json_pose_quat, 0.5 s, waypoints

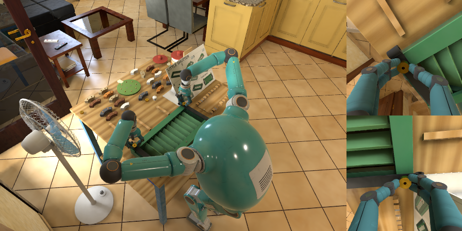R 433 -187 81, 0 0 -100, 100 -2 0, 16, tips 0 -17 145, 12 16 146, -12 16 146. L 434 261 80, 0 1 -100, -60 -80 0, 16, tips 0 17 145, 12 -16 146, -12 -16 146. Base. Camera -205 659 1122, 44 -51 -74, -76 -66 0
{"right": {"position": [0.433, -0.187, 0.081], "rotation": [0.002, 0.714, 0.700, 0.000], "gripper": 0.016, "thumb": [0.000, -0.017, 0.145], "index": [0.012, 0.016, 0.146], "middle": [-0.012, 0.016, 0.146]}, "left": {"position": [0.434, 0.261, 0.080], "rotation": [0.003, -0.949, 0.316, 0.003], "gripper": 0.016, "thumb": [0.000, 0.017, 0.145], "index": [0.012, -0.016, 0.146], "middle": [-0.012, -0.016, 0.146]}, "base": [0.000, 0.000, 0.000]}

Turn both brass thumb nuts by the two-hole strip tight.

{"right": {"position": [0.435, -0.186, 0.080], "rotation": [0.000, 0.974, 0.227, 0.002], "gripper": 0.002, "thumb": [0.000, -0.008, 0.142], "index": [0.012, 0.010, 0.144], "middle": [-0.012, 0.009, 0.144]}, "left": {"position": [0.433, 0.264, 0.079], "rotation": [0.002, -0.646, 0.763, 0.003], "gripper": 0.002, "thumb": [0.000, 0.009, 0.142], "index": [0.012, -0.011, 0.144], "middle": [-0.012, -0.009, 0.144]}}
